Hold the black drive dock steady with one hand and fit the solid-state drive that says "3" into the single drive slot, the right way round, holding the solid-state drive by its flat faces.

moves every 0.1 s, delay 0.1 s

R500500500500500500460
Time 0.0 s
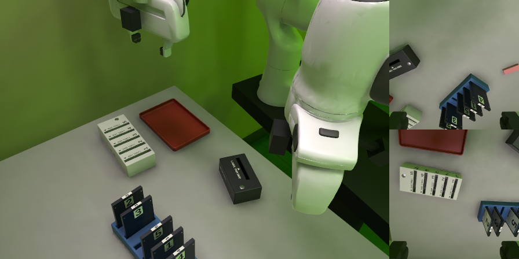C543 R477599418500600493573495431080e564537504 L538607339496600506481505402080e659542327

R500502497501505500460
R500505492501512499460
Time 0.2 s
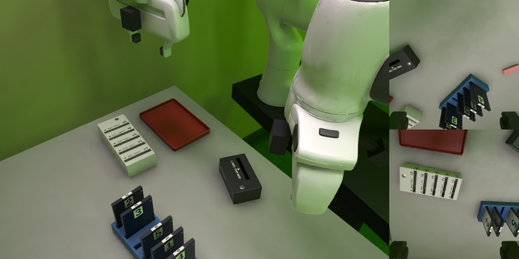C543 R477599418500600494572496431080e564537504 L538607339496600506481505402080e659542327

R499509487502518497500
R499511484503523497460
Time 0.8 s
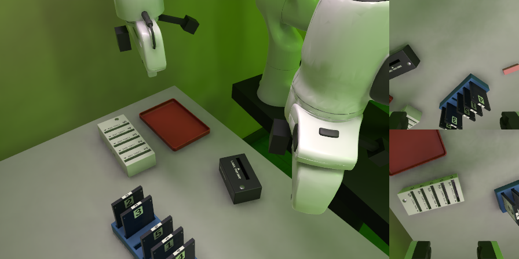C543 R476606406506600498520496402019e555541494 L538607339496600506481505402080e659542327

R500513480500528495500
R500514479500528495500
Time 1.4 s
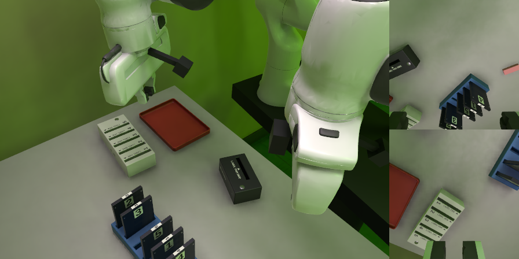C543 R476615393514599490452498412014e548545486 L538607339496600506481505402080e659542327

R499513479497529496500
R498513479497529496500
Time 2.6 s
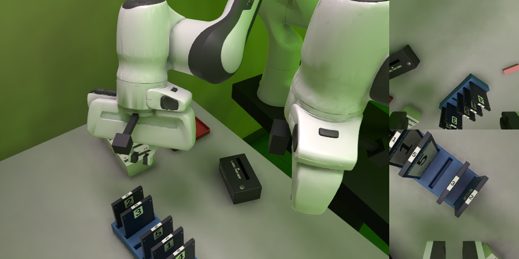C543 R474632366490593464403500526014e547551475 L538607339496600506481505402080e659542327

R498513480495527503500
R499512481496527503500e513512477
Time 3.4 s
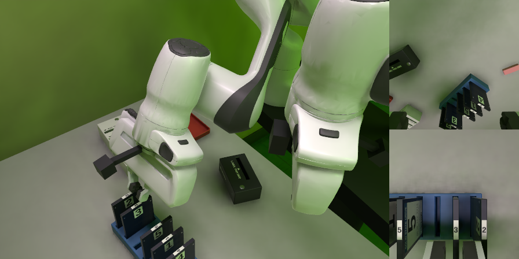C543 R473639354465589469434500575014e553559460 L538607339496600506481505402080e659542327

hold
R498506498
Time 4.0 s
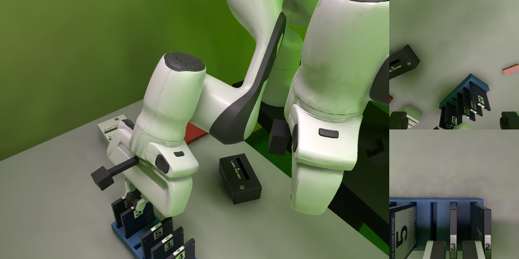C543 R471646353465589469433500574014e552562458 L538607339496600506481505402080e659542327

R500517500
R500510501
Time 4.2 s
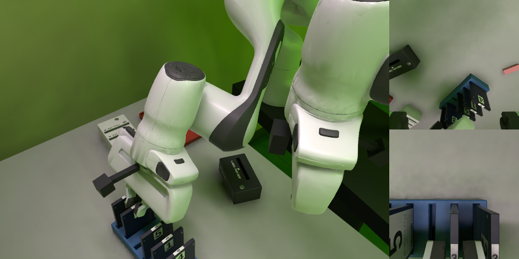C543 R470650353465589469433500574014e551564456 L538607339496600506481505402080e659542327

R500503500
hold
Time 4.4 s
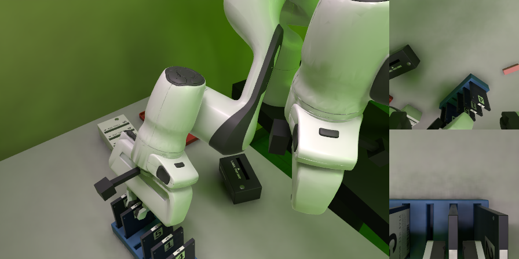C543 R470652353465588469433500574014e551565456 L538607339496600506481505402080e659542327

R500501500
hold
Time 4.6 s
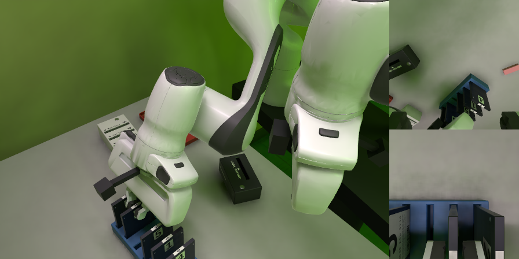C543 R470652353465588469433500574014e551565456 L538607339496600506481505402080e659542327

hold
R500500500500500500486
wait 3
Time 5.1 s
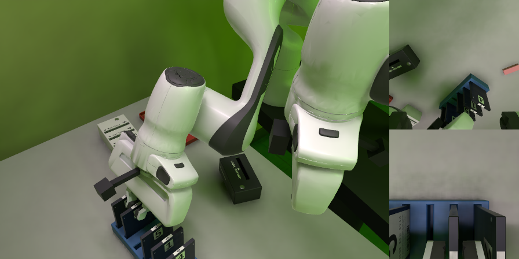C543 R470652353465588469433500574014e551565455 L538607339496600506481505402080e659542327

hold
hold
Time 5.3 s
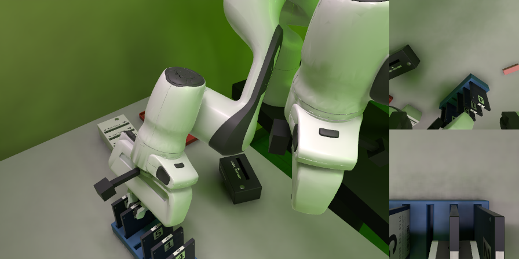C543 R470652353465588469433500574007e551565455 L538607339496600506481505402080e659542327

R500497500
R500487500
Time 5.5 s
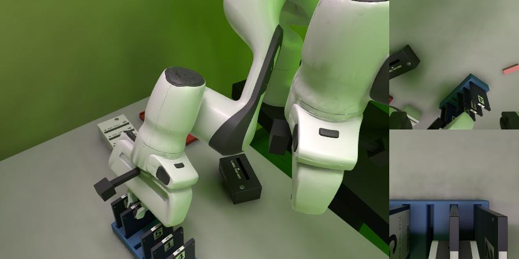C543 R470652353465588469433500574007e551565455 L538607339496600506481505402080e659542327

R500474500
R500464500
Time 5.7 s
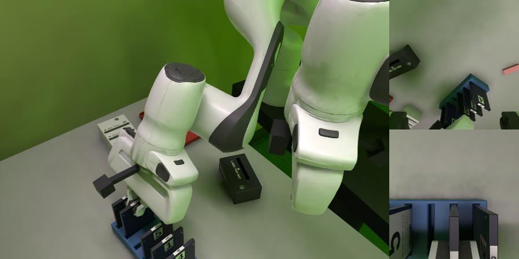C543 R470649353465588469433500574007e551564456 L538607339496600506481505402080e659542327

R501459500
R501453501
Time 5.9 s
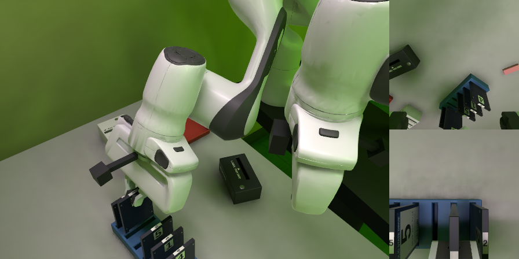C543 R470638353465588469433500574007e552560460 L538607339496600506481505402080e659542327

R505450503500498500500
R516460511500491500500
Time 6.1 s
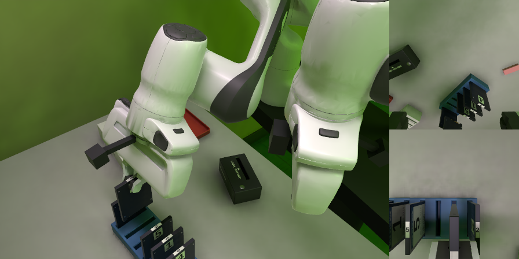C543 R471627354465588468432500574007e554556464 L538607339496600506481505402080e659542327

R529475519500484500500 L500501501500498499500
R538488526500480500500 L499506505499492497500
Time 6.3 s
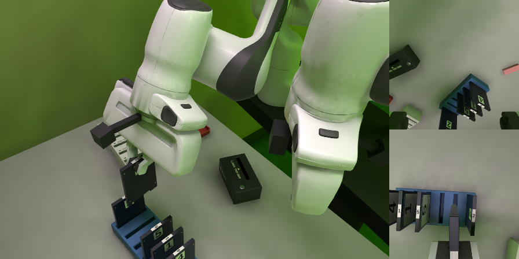C543 R476622357468588465426500567007e555553467 L538607339496600506481505402080e659542327

R543496529500478499500 L498512509499486495500
R546502531500478499500 L498517513499480493500
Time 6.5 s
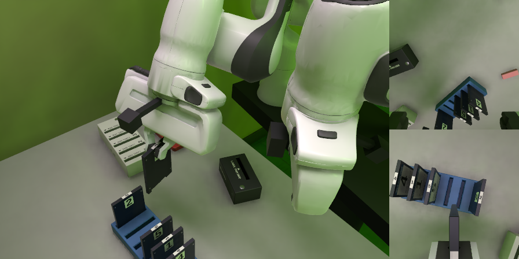C543 R484619363474588460416499554007e557547476 L538609340499600505489505401080e658541329

R546504531501478499500 L498520514500475491500
R547504531501478499500 L497522516501473490500
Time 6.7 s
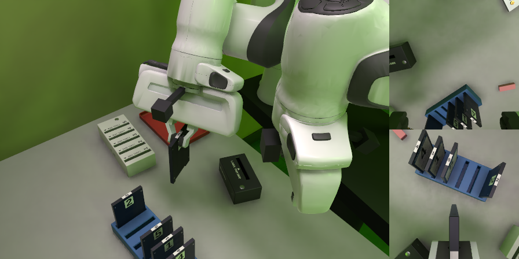C543 R495620369481588456408500539007e560542485 L537613343504600505507505400080e654540335

R546504531501478499500 L497523517502472489500
R547506531501478499500 L497523517503472490500
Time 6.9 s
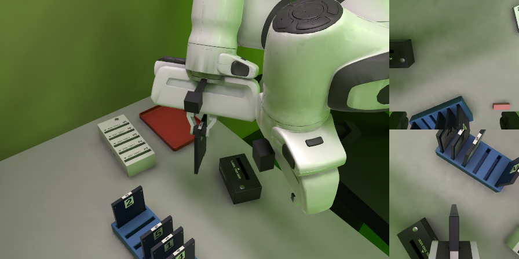C543 R508621378491588453402500519007e565538497 L537620348513599509535504406080e646538348

R545510530501478500500 L497523518504472491500
R540518527501479500500 L497523518505472491500
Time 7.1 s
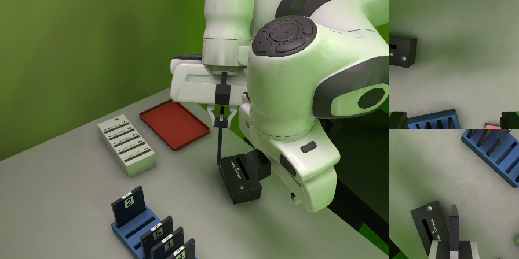C543 R515622383497588452400500506007e567537501 L536624351517598514550503413080e643538353

R532525522501481499500 L496523518506472492500
R520530514501483499500 L496523517508471492500e482509526
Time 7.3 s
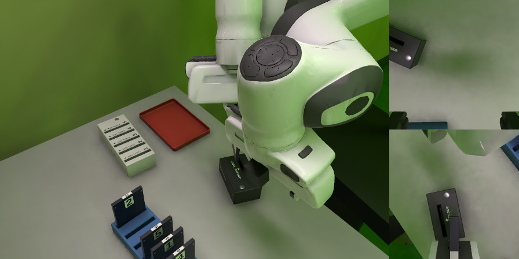C543 R525628390506588453401499486007e569536508 L535630356520595524572502431080e636541366

R511530506501487499500 L497523517509471493500e485508519
R504527503501493499500 L496523518509472495500e490506512
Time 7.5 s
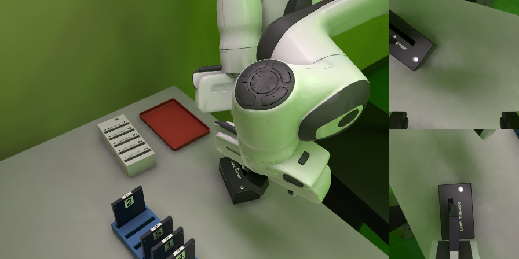C543 R528634392511588454403500476007e568537506 L534635360519592534586501449080e632543371

R501519501 L496523517510472496500
R501510500 L495522518511472497500
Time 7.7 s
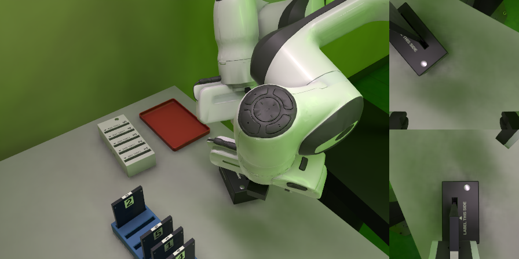C543 R528639392513588455404500474007e568537503 L533640364513589544595501469080e631544373

L495522518511472498500
L496521517510473499500
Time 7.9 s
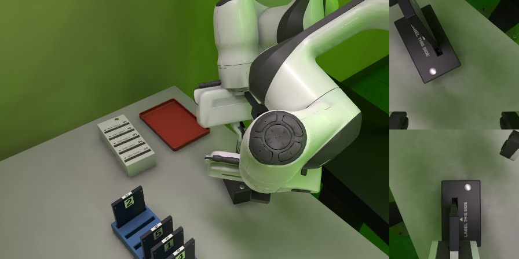C543 R528640392513588455403500474007e568537502 L532645368504584553600500491080e630545373

L496520515510475500500e501500503
L497516513508478501500e502500504
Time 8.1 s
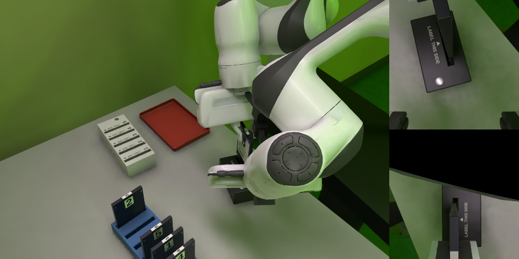C543 R528640392513588455403500474007e568537502 L531649371497581558600500506080e630545373

L498512510506483502500
L499506505
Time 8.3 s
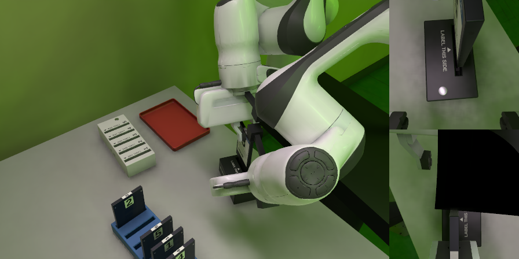C543 R528640392513588455403500474007e568537502 L530653374484577562597500525080e630545375

L500502501501498501500
hold
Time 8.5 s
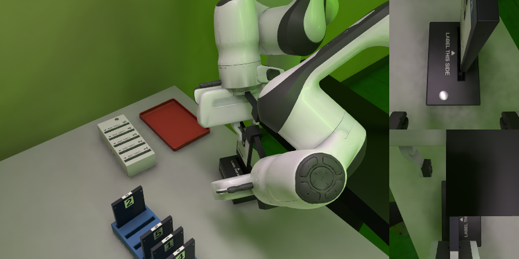C543 R528640392513588455403500474007e568537502 L530653374483577562596500527080e630545375

hold
R500500499 L499509504
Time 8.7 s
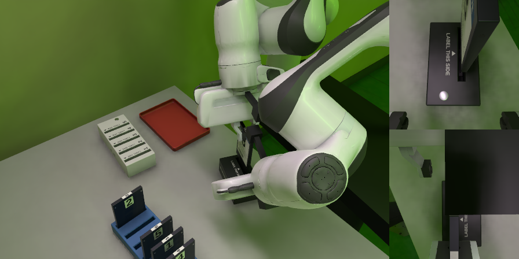C543 R528640392513588455403500474007e568537502 L530653374483577562596500527080e630545375

R500500498500499500500 L498519507
R499500497 L497524509
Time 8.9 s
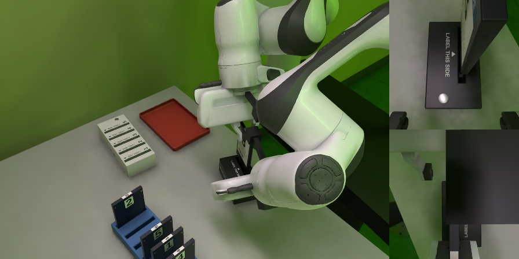C543 R528640391513588455404500473007e568537502 L530657376483577562596500526080e628547378

R500499497 L497522508
R501499497 L498518507
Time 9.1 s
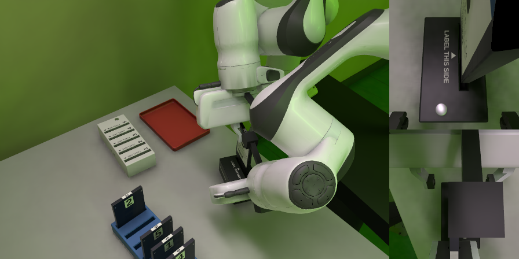C543 R528640391513588455404500473007e568537502 L529662378483577562596500526080e624550381

R500500498 L499514505
L499507502
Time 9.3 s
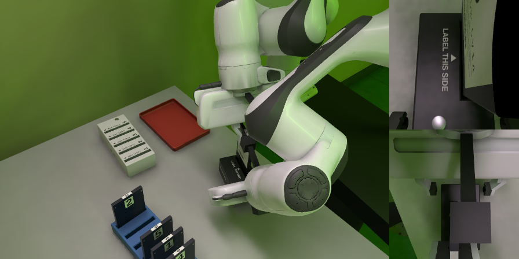C543 R528639390513588455404500473007e568537501 L528666379483577562596500527080e622551382

hold
hold
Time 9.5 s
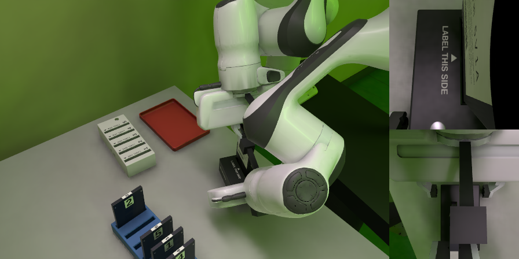C543 R528640390513588455404500473007e568537501 L528666379483577562596500526080e622552383

hold
L500500500500500500460
L500500500500500500460
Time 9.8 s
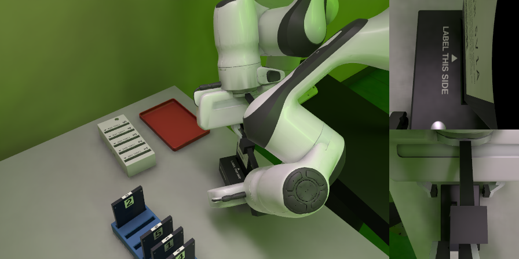C543 R528640390513588455404500473007e568537501 L528666379483577562596500527080e622551383

L500500500500500500460
L500500500500500500460
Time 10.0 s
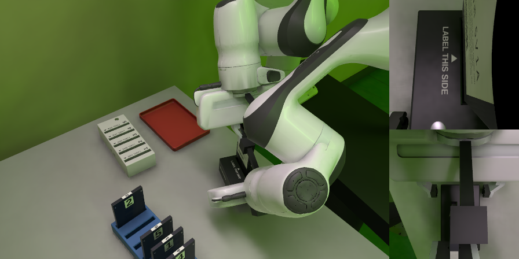C543 R528640390513588455404500473007e568537501 L528666379483577562596500527079e622551383

L500500500500500500490
L500500500500500500490
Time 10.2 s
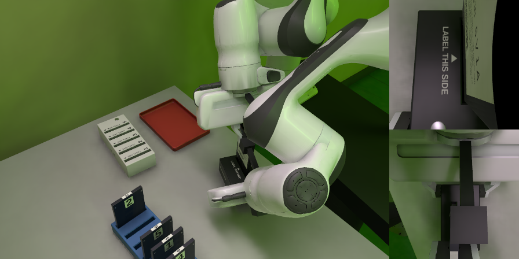C543 R528640390513588455404500473007e568537501 L528666379483577562596500527065e622551383

L500500500500500500490
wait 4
R500501499
R501503498
R501504497500500501500
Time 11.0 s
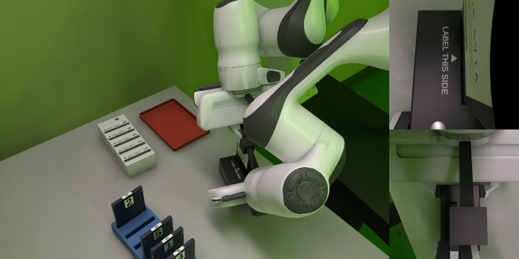C543 R528640390513588455404500473007e567537500 L528666379483577562596500527065e622551383

R500505498
R500505500
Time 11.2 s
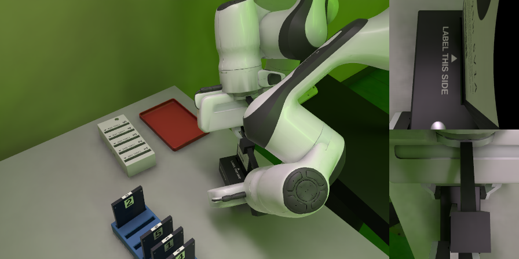C543 R528641389512588455404500473007e567538499 L528666379483577562596500527065e622552383

R500505500
R500505500
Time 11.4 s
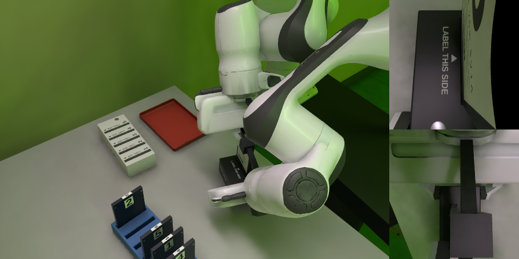C543 R528642389512588455404499473007e567538498 L528666379483577562596500527065e622552383

R500506500
R500508500
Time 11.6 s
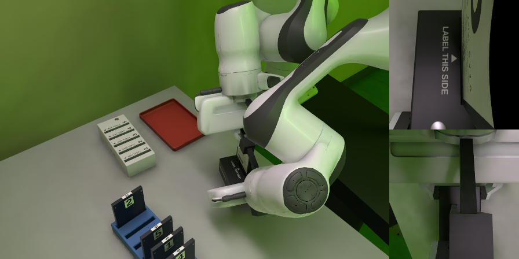C543 R528642389512588455404500473007e567538498 L528666379483577562596500527065e622552383

R501511500
R501513500
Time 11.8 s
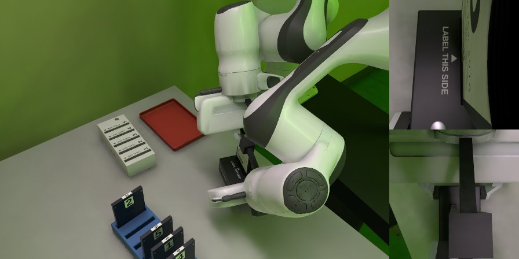C543 R528642389512588454404500473007e567538498 L528666379483577562596500527065e622552383

R500500500500500500500
hold
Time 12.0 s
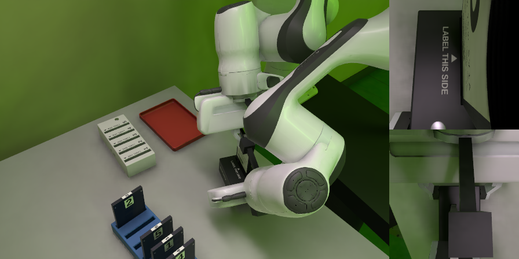C543 R528643390512588455404500473007e567538498 L528666379483577562596500527065e622552383

hold
hold
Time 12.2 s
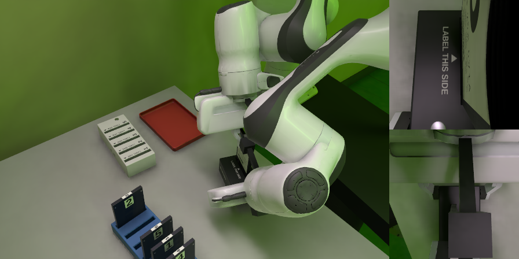C543 R528642389512588455404500473007e567538498 L528666379483577562596500527065e622551383

R500500500
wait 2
R501500500
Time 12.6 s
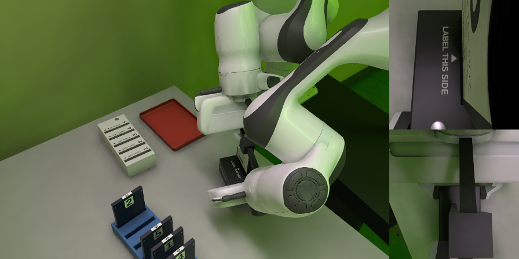C543 R528642389512588455404500474007e567538498 L528666379483577562596500527065e622551383

hold
R501501500
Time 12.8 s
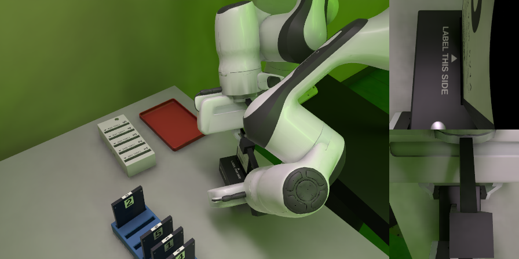C543 R528642389512588455404499474007e567538499 L528666379483577562596500527065e622551383

R501504500
R501506500
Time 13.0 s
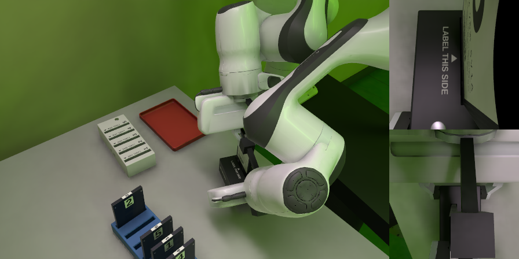C543 R528642390512588454404499474007e567538499 L528666379483577562596500527065e622552383

R501508499
R500509499
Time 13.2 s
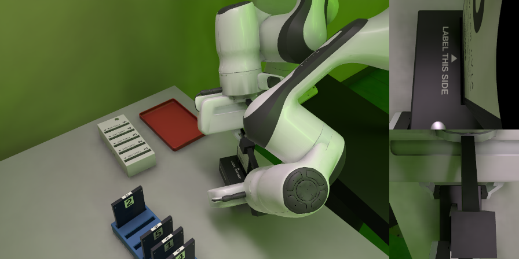C543 R528644390512588454404499473007e567538498 L528666379483577562596500527065e622552383

R500505499
R500505500
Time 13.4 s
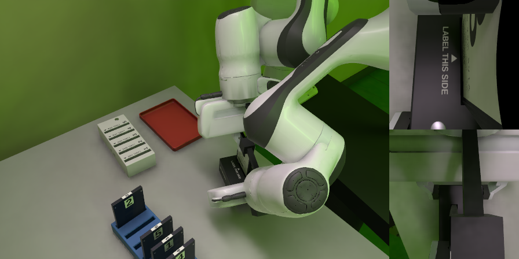C543 R528646389512588455404500473007e567538496 L528666379483577562596500526065e622551383

R500506500
R500505500
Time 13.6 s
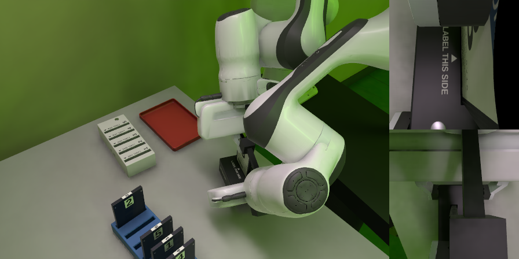C543 R528647390512588454404500473007e567538495 L528666379483577562596500526065e622551383

R500505499
R501505500
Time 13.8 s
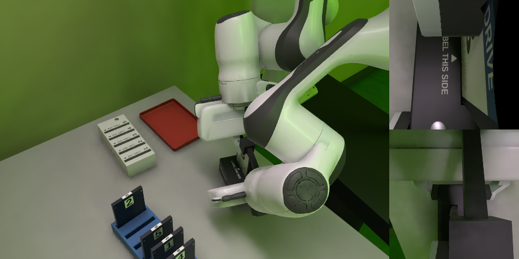C543 R528648389512588455404500473007e567539494 L528666379483577562596500527065e622551383

R501505500
R500505499
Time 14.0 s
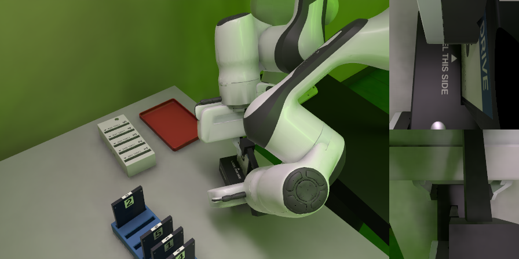C543 R528649390512588454404499473007e567539494 L528666379483577562596500527065e622552383

R500506499
R500507499
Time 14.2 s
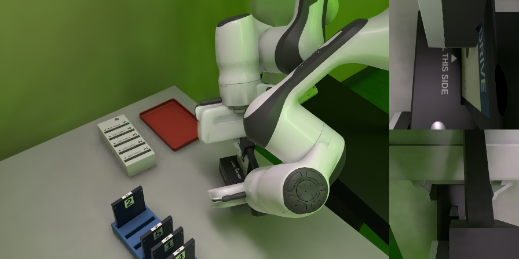C543 R528649389512588455404500473007e567539493 L528666379483577562596500527065e622552383

R501509499
R501511499
